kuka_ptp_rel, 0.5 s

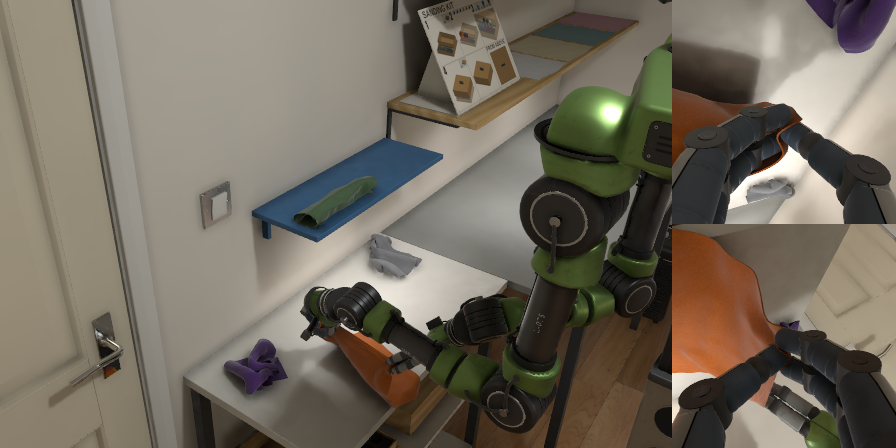R joints -63 -4 103 -40 -85 -19, 402 156 130, 62 54 -57, -29 83 47, 0, tips 0 -5 146, 12 3 147, -12 3 147. L joints 1 -2 102 13 -35 -170, 607 173 135, 41 -32 -85, 91 20 36, 0, tips 0 6 146, 12 -3 147, -12 -6 148. Torso joints 715. Camera -189 1071 1093, 55 -67 -50, -76 -64 1

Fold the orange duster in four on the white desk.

R: PTP_REL {A1 2.67, A2 -0.39, A3 13.42, A4 -2.95, A5 -11.92, A6 -12.56}
L: PTP_REL {A1 -8.14, A2 -0.53, A3 8.61, A4 -14.04, A5 1.45, A6 8.45}
